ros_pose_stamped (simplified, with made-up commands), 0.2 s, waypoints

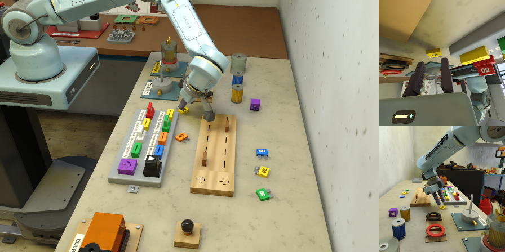R 570 -126 38, -40 29 -87, -57 -82 -1, 34. Camera 709 -975 620, -11 79 -61, 99 14 0
pose: {position: {x: 0.5702, y: -0.1262, z: 0.0384}, orientation: {x: -0.922, y: 0.290, z: 0.245, w: 0.080}}
gripper: {position: 0.0337}

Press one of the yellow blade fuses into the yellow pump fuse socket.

pose: {position: {x: 0.5620, y: -0.1202, z: 0.0162}, orientation: {x: -0.922, y: 0.290, z: 0.245, w: 0.081}}
